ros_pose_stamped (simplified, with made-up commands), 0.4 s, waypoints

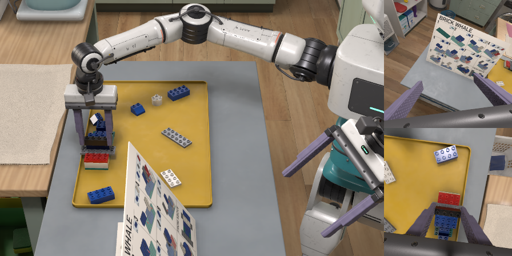R 371 -698 84, 0 0 -100, 47 -88 0, 62. L 541 -53 323, 38 -53 -76, -51 -81 30, 128. Base. Camera 1401 172 1185, -68 -38 -62, -49 87 1
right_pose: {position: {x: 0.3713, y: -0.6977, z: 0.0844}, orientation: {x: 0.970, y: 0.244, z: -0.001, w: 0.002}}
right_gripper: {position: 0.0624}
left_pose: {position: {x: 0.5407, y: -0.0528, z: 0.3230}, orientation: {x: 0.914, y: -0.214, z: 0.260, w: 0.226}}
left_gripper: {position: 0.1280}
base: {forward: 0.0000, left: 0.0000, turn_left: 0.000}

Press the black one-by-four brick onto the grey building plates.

right_pose: {position: {x: 0.3714, y: -0.6978, z: 0.0746}, orientation: {x: 0.970, y: 0.244, z: -0.001, w: 0.002}}
right_gripper: {position: 0.0524}
